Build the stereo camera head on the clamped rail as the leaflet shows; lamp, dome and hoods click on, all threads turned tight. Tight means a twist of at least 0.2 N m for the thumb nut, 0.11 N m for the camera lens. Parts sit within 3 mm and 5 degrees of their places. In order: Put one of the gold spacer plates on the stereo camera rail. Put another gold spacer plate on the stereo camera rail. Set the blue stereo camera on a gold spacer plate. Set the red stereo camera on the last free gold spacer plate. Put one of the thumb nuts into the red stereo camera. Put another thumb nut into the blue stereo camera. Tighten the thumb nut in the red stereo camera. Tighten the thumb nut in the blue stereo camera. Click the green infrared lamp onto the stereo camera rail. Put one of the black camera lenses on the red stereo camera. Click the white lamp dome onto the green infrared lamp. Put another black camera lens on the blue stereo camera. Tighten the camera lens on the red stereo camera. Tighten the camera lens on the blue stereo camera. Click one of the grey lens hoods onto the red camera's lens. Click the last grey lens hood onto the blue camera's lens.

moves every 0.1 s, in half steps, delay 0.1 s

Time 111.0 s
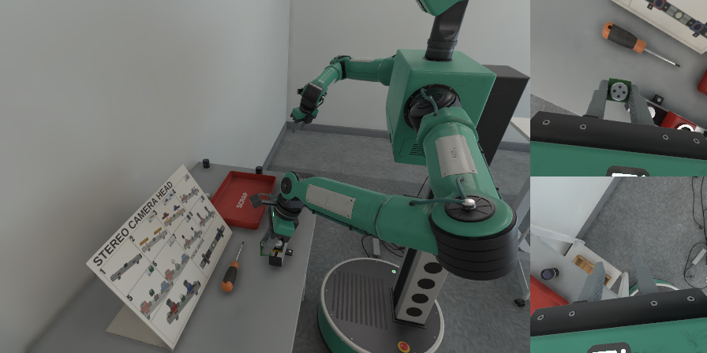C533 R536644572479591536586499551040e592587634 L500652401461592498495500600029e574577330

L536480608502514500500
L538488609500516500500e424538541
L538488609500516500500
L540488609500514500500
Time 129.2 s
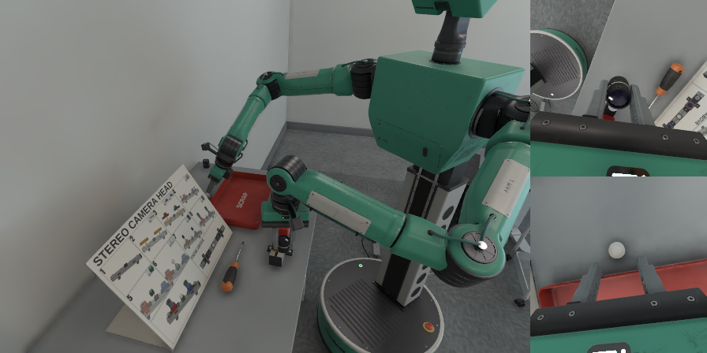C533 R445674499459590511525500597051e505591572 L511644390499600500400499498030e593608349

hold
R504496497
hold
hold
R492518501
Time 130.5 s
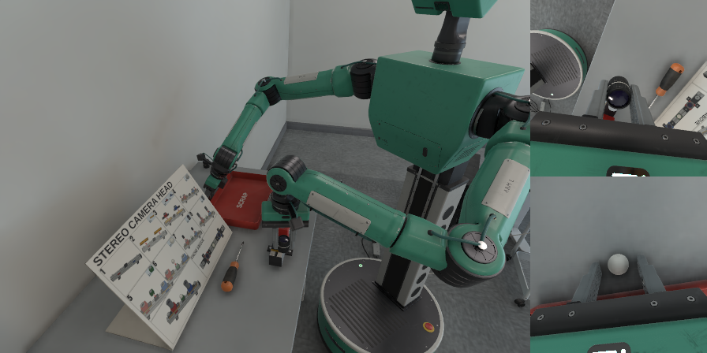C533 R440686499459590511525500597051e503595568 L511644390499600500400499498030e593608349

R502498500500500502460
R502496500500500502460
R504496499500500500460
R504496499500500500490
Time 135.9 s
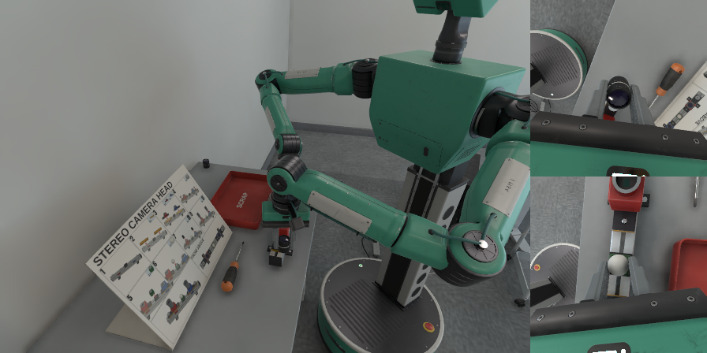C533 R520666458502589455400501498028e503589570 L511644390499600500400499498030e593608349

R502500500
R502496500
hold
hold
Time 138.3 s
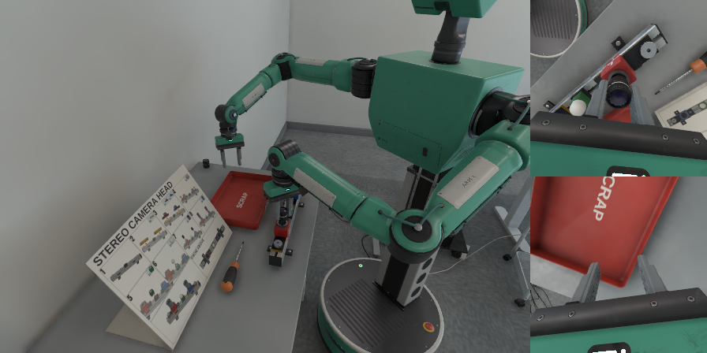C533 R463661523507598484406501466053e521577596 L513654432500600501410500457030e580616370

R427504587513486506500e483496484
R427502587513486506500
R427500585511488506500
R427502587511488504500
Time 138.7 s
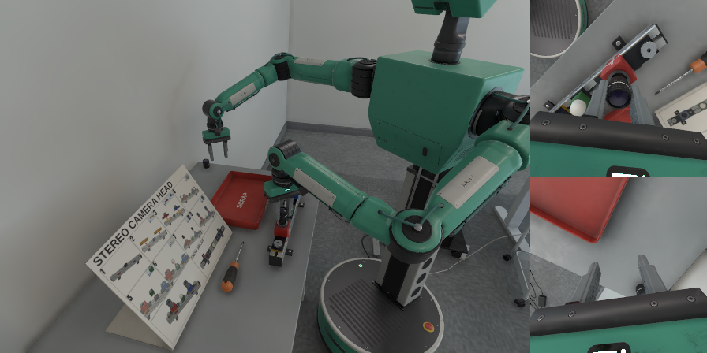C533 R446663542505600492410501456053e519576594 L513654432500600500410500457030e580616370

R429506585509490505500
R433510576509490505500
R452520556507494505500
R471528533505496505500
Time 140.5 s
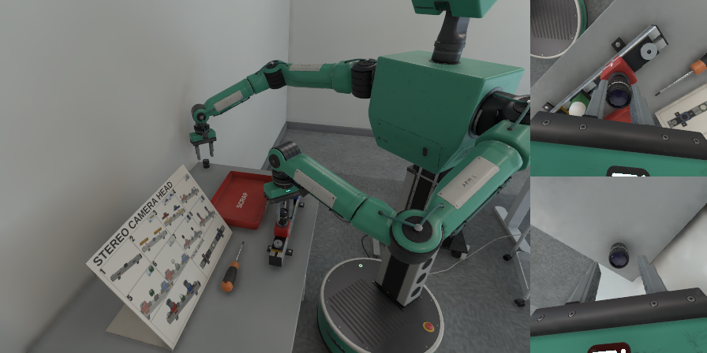C533 R428676561501600499414500449053e511582585 L513656432500600500410500457030e580616370

R504536499 L504508499
R504524499500500500500 L504506499
R504512501
hold
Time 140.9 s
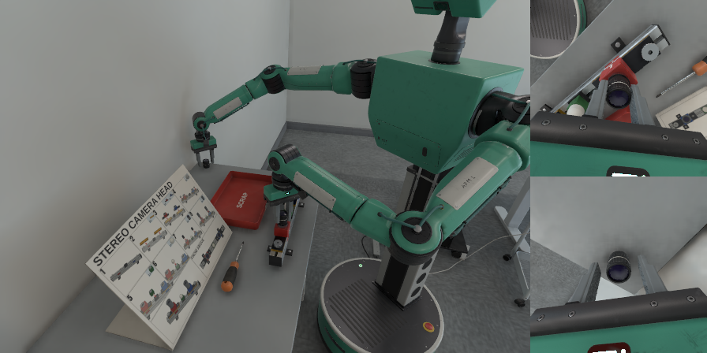C533 R428684561502600499414501449053e509586581 L513658432500600500410500457030e581617370

hold
R504496497500500500460
R504496497500500500460
R502496498500500500460
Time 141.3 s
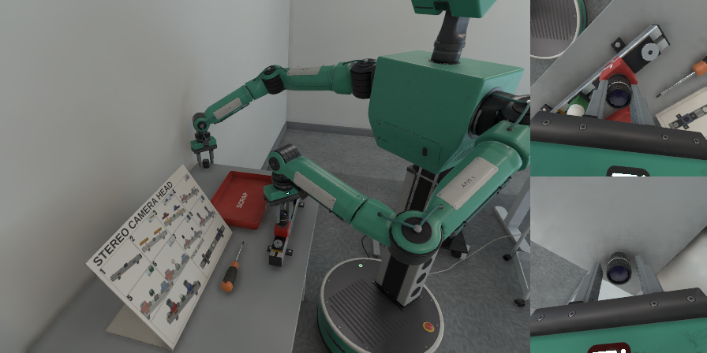C533 R428684561502600499414501449036e509587581 L513658432500600500410500457030e581617370

R502496500500500500470
hold
hold
R504474499 L504500497500546500500
R508450497500498500500 L502502498500592500500
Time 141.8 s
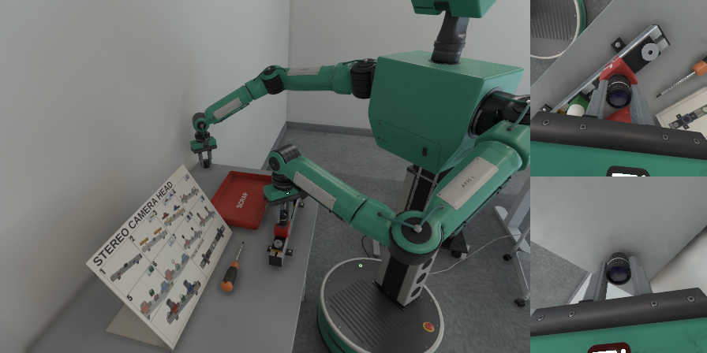C533 R428684561502600499414501449030e509587581 L513658432500600500410500457030e581617370

R522430484500486500500e512464524 L502502498500608500500
R542426469500470500500 L502502498500612500500
R563438449500456500500 L502502500500612500500
R579458437500448500500 L502502500500612500500
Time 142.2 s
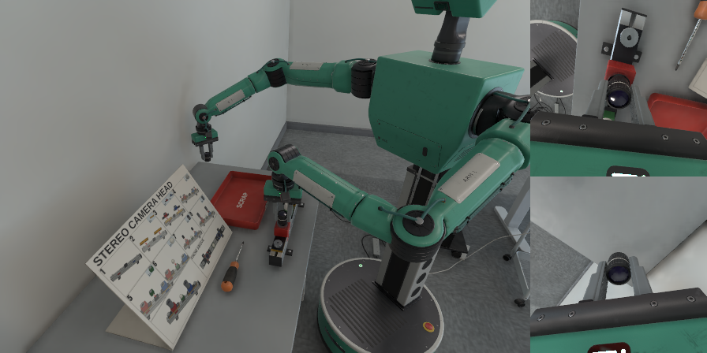C533 R432672558501600499420500440030e513580588 L513658432500600500404500528030e579611367

R588472429500442498500 L502502500500612500500
R591478426500436498500 L502502500500612500500
R589482427500432498500 L502502500500612500500
R590482429500430498500 L502502500500612500500
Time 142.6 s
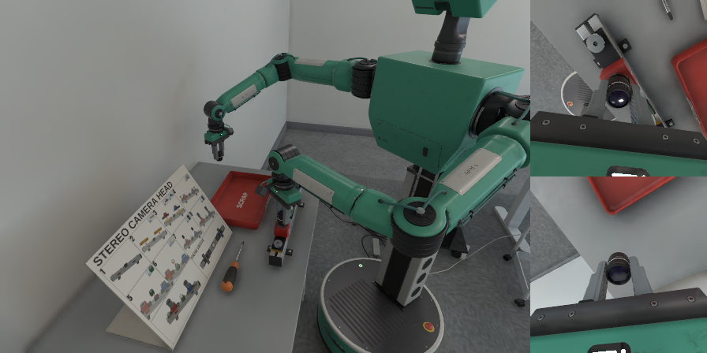C533 R449665544501600500452500412030e520577596 L512658432500600500454500589030e577605366

R588482429500430498500 L502502500498614500500
R584482432500430500500 L502502500498612500500
R582484434500428500500 L502502500500612500500
R584484434500428498500e491494493 L502502500498612500500
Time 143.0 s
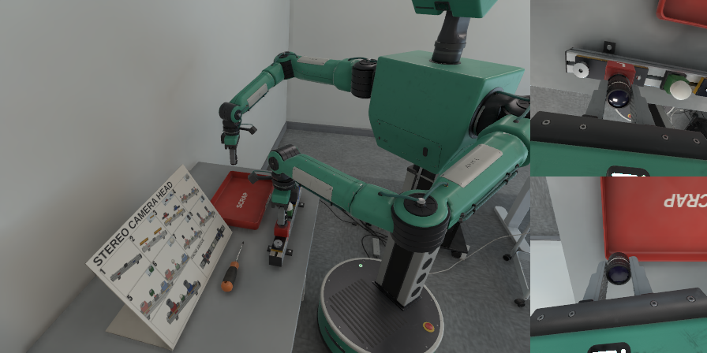C533 R467661530501600500502500400030e523576599 L513658432500600500534500594030e576600364

R582482434500430498500 L502502500498612500500
R580480432500430500500 L502502500500612500500
R584482432500430498500 L502502500498612500500
R584482432500430498500 L502502500498610500500
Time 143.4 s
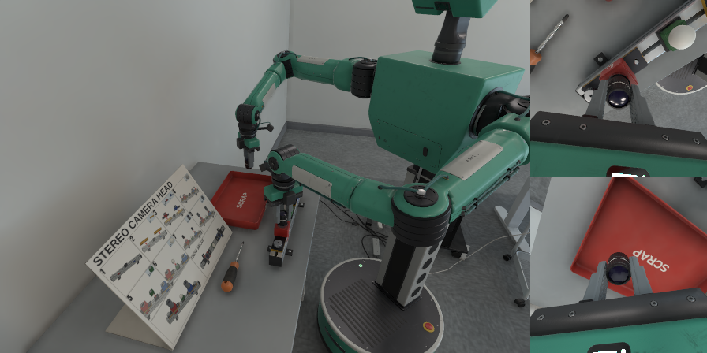C533 R485657516500600500553500415030e522575598 L513658432500600500592500539030e575595364

R586482429500430500500 L502502500500612500500
R590480429500432500500 L502502500498614500500
R590480429500436500500e455496449 L502502500498612500500e498496502
R588482429500442498500 L504502499500610500500
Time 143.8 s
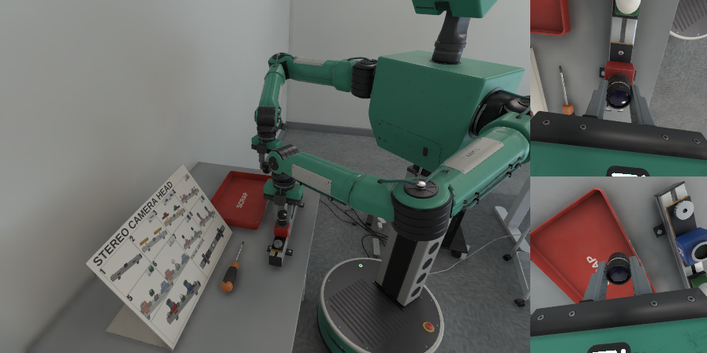C533 R503654502500600500588500452030e516576591 L513658432500600500591500459030e574591364

R586484429500446498500 L504502499500610500500
R582490434500454498500 L504502499498612500500
R563506451500466500500 L504502499498614500500
R540520471500480500500 L502502500498612500500
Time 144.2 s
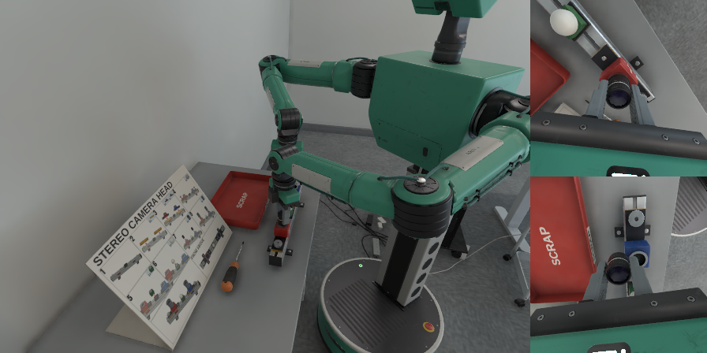C533 R521651487501600501600499491030e505576577 L513658432500600500533500406030e574589364

R520518487 L502502500498612500500
R507506495 L502502500498604500500
L502502500498566500500
L504502499498526500500
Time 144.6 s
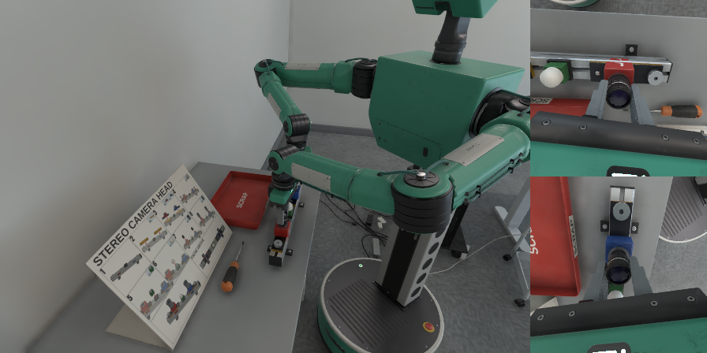C533 R526654484501600501600499500030e502579571 L513658432500600500455500411030e573587364

hold
hold
R504504499 L502500500500500500510
R504508499 L502498500500492500508
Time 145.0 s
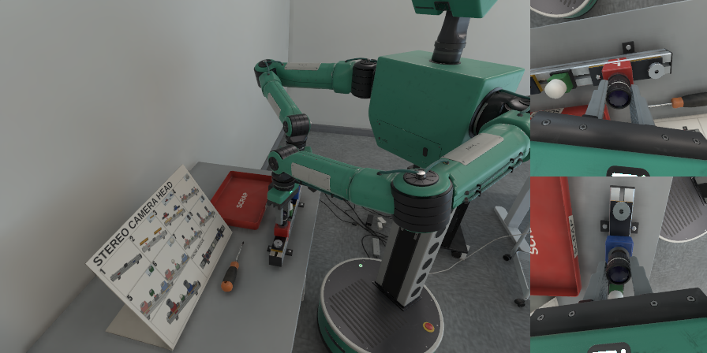C533 R526654484501600501600499500030e502579571 L513658432500600500446500416030e573586364

R502510500 L502496500500454500500
R502510500 L502496500498414500500
R504508499 L502498500500394500500
R504506499 L504498501500398502500
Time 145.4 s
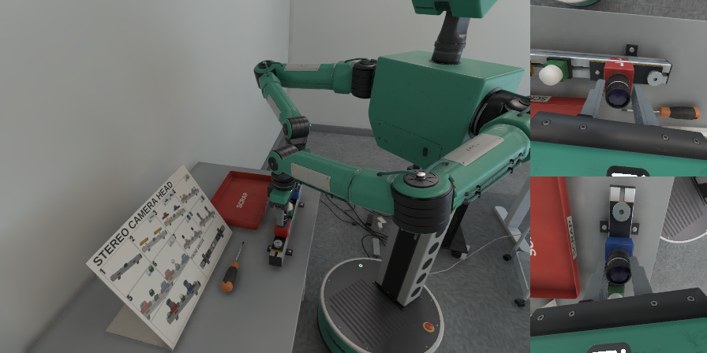C533 R526657484501600501600499500030e502580571 L512658432500600500475500403038e573587364

R502504500 L504498499500436502500
R502500500502500500500 L504498499500476500500
hold
L502500500500500500500
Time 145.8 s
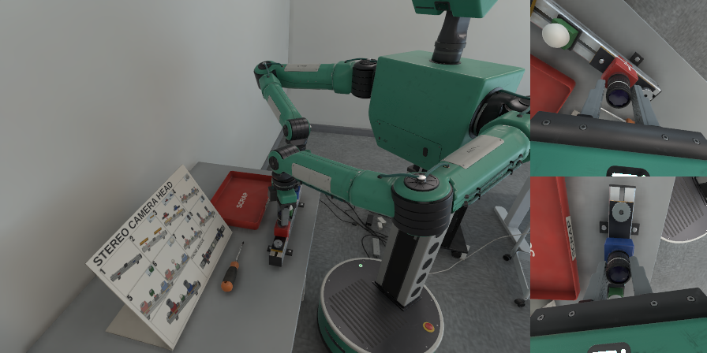C533 R526658483501600501600499500030e502580570 L513658432500600500524500403038e574588364

hold
R502500500502508500500 L502498500500492500500
R502500500502546500500e497500496 L502498500500454500500
R502500502500586500500 L504498499500414500500
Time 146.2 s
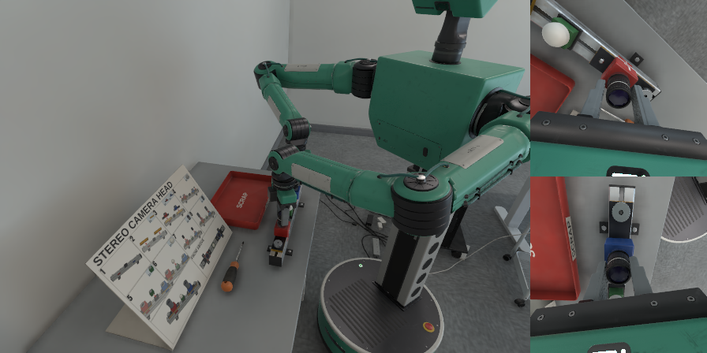C533 R526658483501600501600499497030e502580570 L513658432500600500526500404038e574588364

R504500501502604500500 L504498499500396500500
R504500499502610500500e500510498 L502498500500390502500
R504500499500612500500 L502498500500390502500
R504500499500612502500 L504498499502390500500
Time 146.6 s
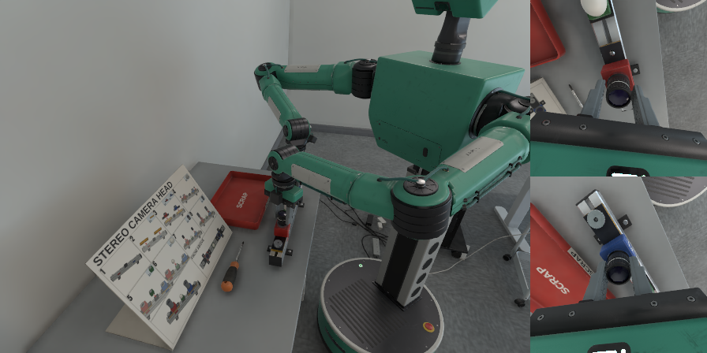C533 R526658483501600501567500426030e503582571 L512658432499600500588500452038e574591364

R504500499500610502500 L504498499502388500500
R504500499500610500500e502510500 L502498498500388500500
R504500499500610500500 L504498499500390500500
R504500499502612502500 L502498502500390502500
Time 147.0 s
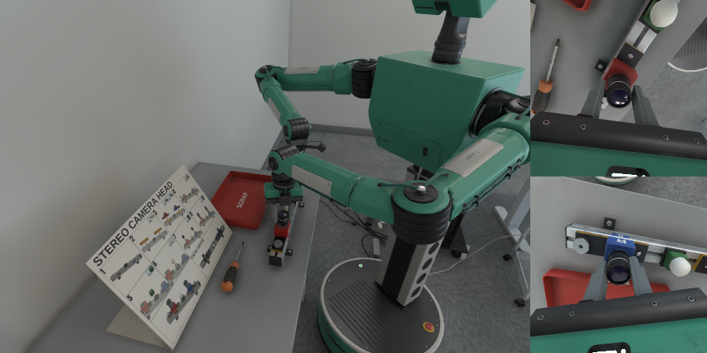C533 R526658483501600501502501400030e503584571 L512658432500600500598500522038e575594364

R504500499502610502500 L502498500500390500500
R504500499500610500500e502508498 L504498497500390500500
R502500500500610500500 L504498499500390500500
R502500500502610500500 L504498499500390500500
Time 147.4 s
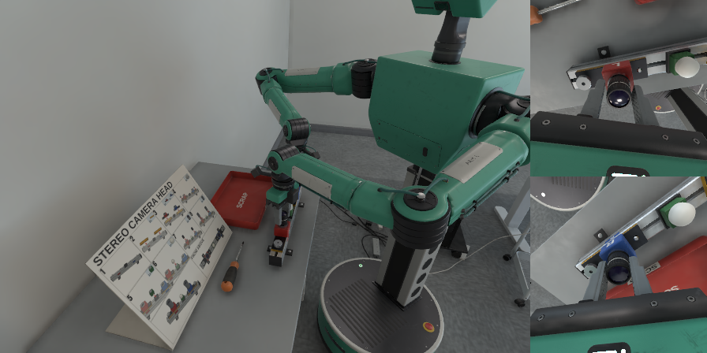C533 R526658483501600501421501438030e504587572 L513658432500600500542500591038e576599364

R502500500502610500500 L502498500500390500500e505530507
R502500500502612502500 L502500500500390500500
R502500500502610502500e500510498 L502500500500390500500
R502500500500612500500 L502498500500388500500
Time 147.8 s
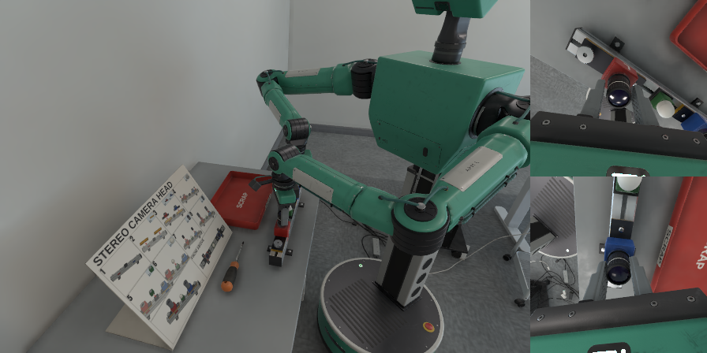C533 R526658483501600501400501505030e505590573 L513658432500600500472500596038e577603365

R502500500500610502500 L504498499500390500500
R502500500500610502500 L504498499500390500500
R502500500500608500500e504512497 L502498500500392500500
R502500500500610500500 L502498500500390500500
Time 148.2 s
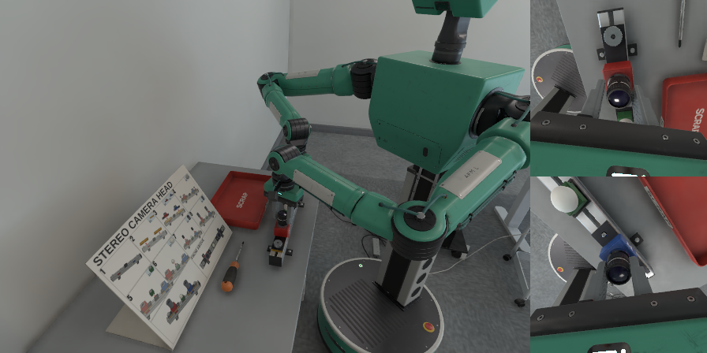C533 R526658483501600501436500577030e506592573 L513658432500600500410500544038e578609366

R502500500500612502500 L504500499500388500500
R502500500502612502500e499510496 L504500499500396500462
R502500500502610502500 L502498500500436500500
R502500500502610502500 L502498500500484500500
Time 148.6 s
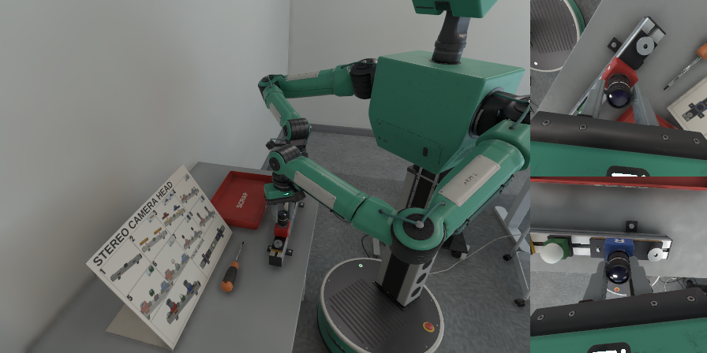C533 R526658483501600501511499599030e506595574 L513658432499600500406500467034e580615369

R502500500502610502500 L502498500500544500500
R502500500502602502500e500510500 L502498500500580500500
R502500500502566500500 L502498500500562500500
R502500500502524500500 L504498499500524500500
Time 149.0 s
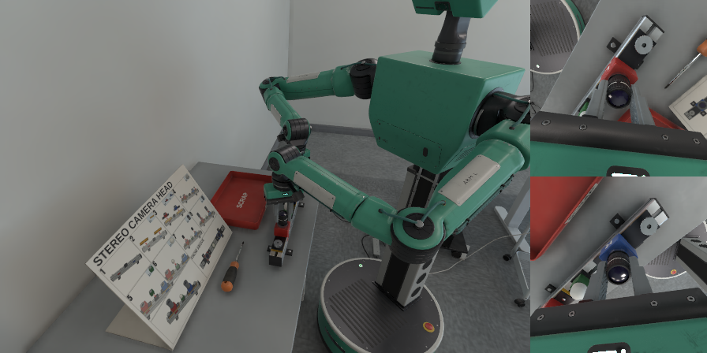C533 R526658484501600501579499561030e507597574 L513658432500600501401500487030e579613368

hold
hold
R504500499500500500510
R504498499500492500508 L502498500500508500500
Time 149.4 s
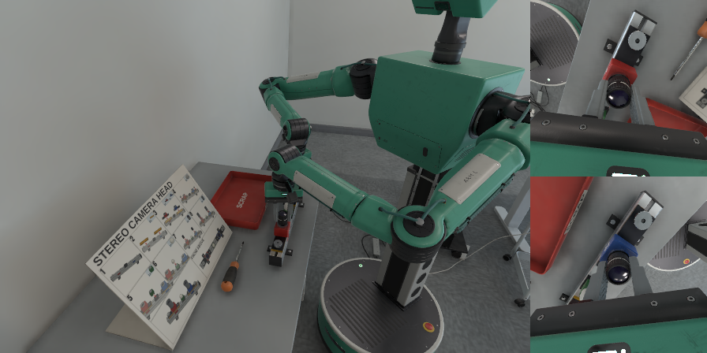C533 R526658484501600500585499552032e508597574 L513658432500600501400500498030e579612368

R504496499500454500500 L502498500498546500500
R504496499500412500500 L502498500498588500500
R502498500500392500500 L502498500500608500500
R502498500500388500500e493484495 L504498499500612500500
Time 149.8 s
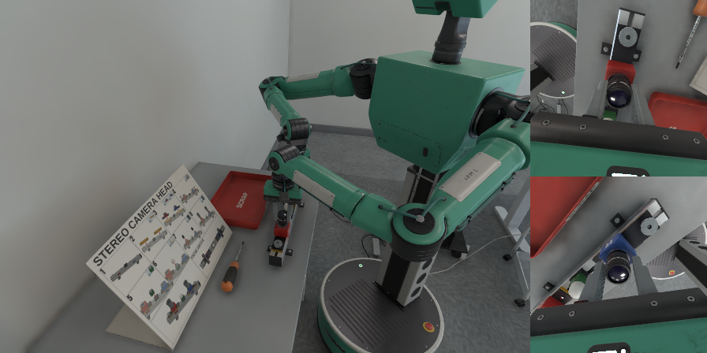C533 R527658483502600500556499583038e507596574 L512658432500600500408500540030e578608366

R502498500500388502500 L504498499498614502500
R502498500500390502500 L504498499500614502500
R504498499500388500500 L504498499500614502500
R504498499500390500500e495488495 L504498499500612502500
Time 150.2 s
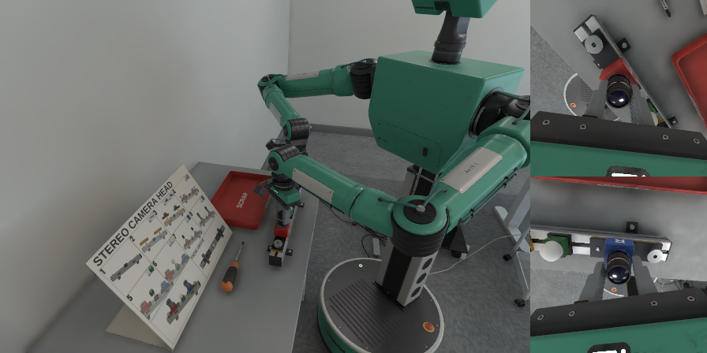C533 R526658484501600501487499599038e506594574 L512658432500600500459500591030e577603365

R504498499500390500500 L502498500500612502500
R504498499500388500500 L502498500500612502500
R502496500500388500500e495486497 L502498500500612502500
R502498500500390500500 L502498500500612502500
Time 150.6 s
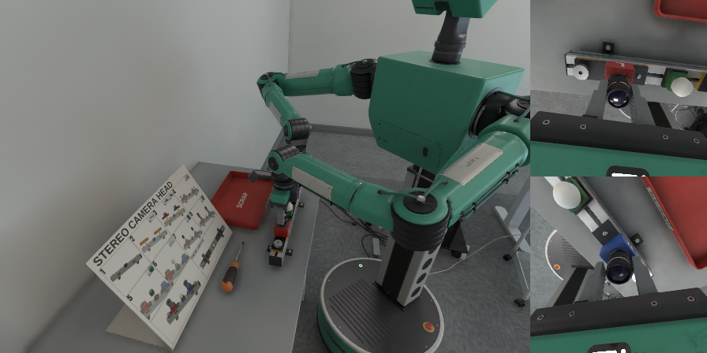C533 R527658484501600501413501549038e505591573 L513658432500600500549500587030e575597364

R502498500500390500500 L502498500500612502500
R504498499500390500500e495486497 L502498500500612502500
R502498498500388500500 L502498500500612502500
R502498498500390500500 L502498498500612502500e498494500
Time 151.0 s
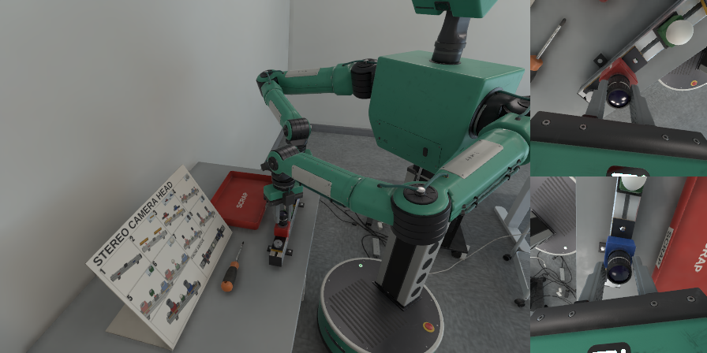C533 R526658484501600501402501479038e505589573 L513658432500600500595500532030e575594364

R502498500500390500500 L502498498500612502500
R504498501500388500500 L502498498500612502500
R504498499500388500500e495486495 L502498498500614502500
R502498498500388500500 L502498500500614500500
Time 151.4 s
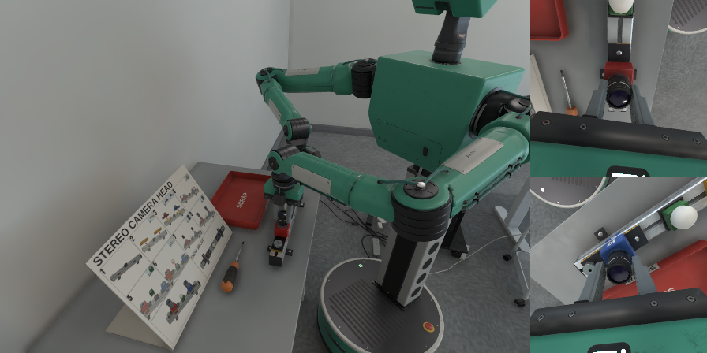C533 R526658484501600501448501414038e504587572 L513658432500600500588500452030e574591364

R502498498500388500500 L502498500500612500500
R502498500500390500500 L502498500500612502500
R502498502500390500500e497486494 L502498500500612502500
R504498499500390500500 L502498500500612500500
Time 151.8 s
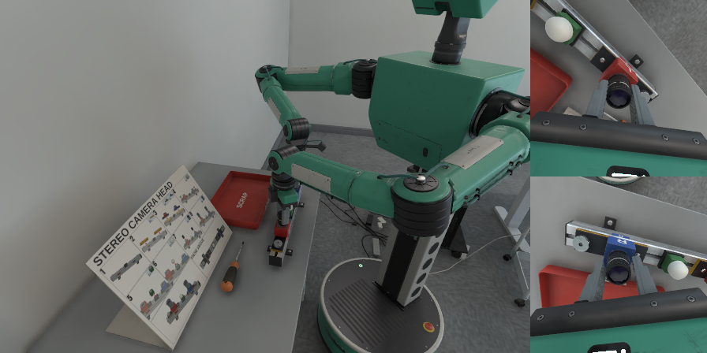C533 R526658483501600500528500404038e503584572 L513658432500600500523500403030e574588364

R504498499500388500500 L502498500500614500500
R502498500500388502500 L502498500500606502510
R502498500500388502500e494484489 L502498500500566500508
R502498500500396500462 L502498500500516500500
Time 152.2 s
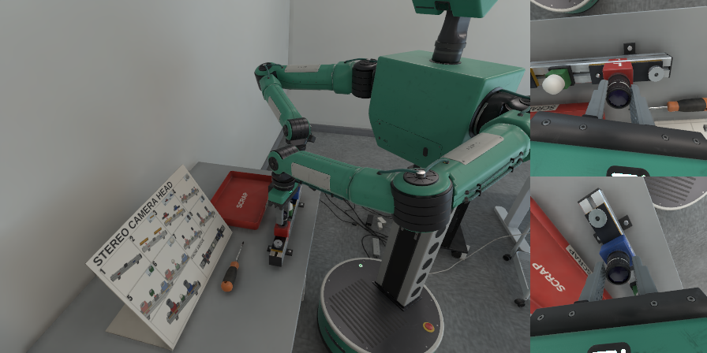C533 R526658484501600500590499456038e503582571 L513658432500600500445500417031e573586364

R502498500500434500500 L502500500500458500500
R504498499502484500500 L504498499500412500500
R504498499502542500500 L504498499500392500500
R504498499500590500500 L504498497500388502500
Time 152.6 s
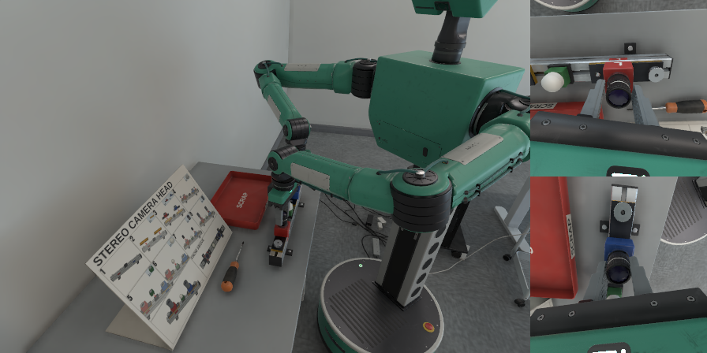C533 R526658483501600501600499498030e502580570 L513658432500600500475500403038e573587364

R504498499500610500500 L504498497500388502500
R504498499500612500500e502508498 L504498499500386500500
R504498499500612500500 L502498502502386500500
R504500499500612500500 L502498500502388500500
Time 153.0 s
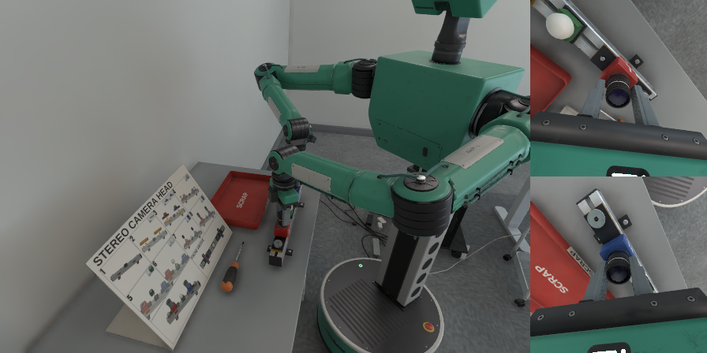C533 R526658483501600500576499435030e503582571 L513658432500600500546500411038e574589364

R504498499500612500500 L502498498500388500500
R504498499500614500500e502510500 L504498499500388500500
R504500499500614500500 L504498501500388500500
R504500499500612500500 L504498499500388502500
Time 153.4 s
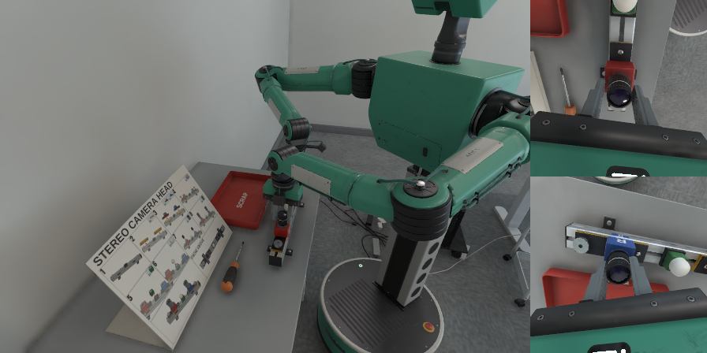C533 R526658483501600500502500400030e503585572 L512658432500600500597500474038e574592364

R504500499500610500500 L502498500500388502500
R504498499500610500500e502510500 L504500499500388500500
R504500499500614500500 L504498499500386500500
R504500499500614500500 L502498500500386500500
